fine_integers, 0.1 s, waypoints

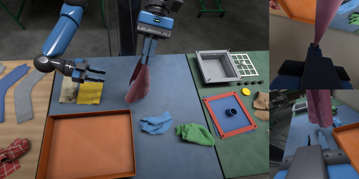R 462 -113 200, 1 93 -38, 100 -1 0, 32. L 513 61 398, 76 -16 -63, 8 99 -15, 6. Base. Camera 738 10 704, -39 5 -92, 0 100 6
46161,-11312,20027,-14934,-14883,-10069,3181,51255,6122,39819,108,22627,-2160,638,0,0,0

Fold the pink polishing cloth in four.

46132,-11264,20075,-14847,-14948,-9983,3181,51620,5889,39913,452,21916,-2323,533,18,4,-1
